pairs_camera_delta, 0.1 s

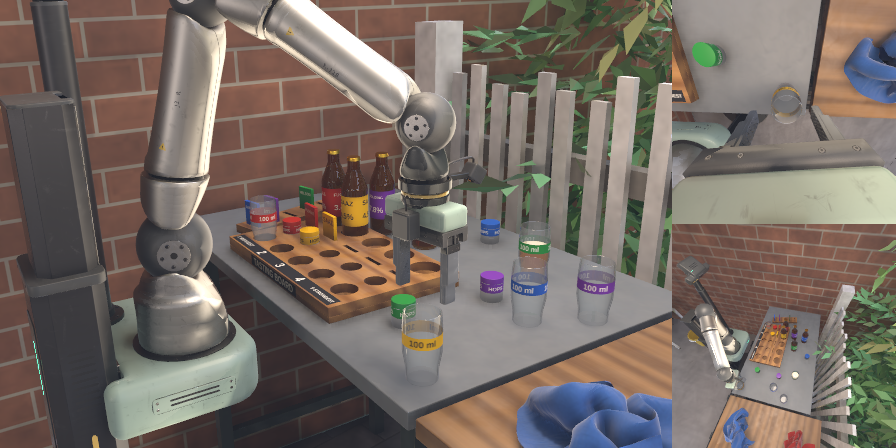R 122 83 941, 4 95 31, 61 23 -76, 76. Base. Camera 522, -3 -95 -32

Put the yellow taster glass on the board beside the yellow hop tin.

position x=+0 y=+0 z=+0
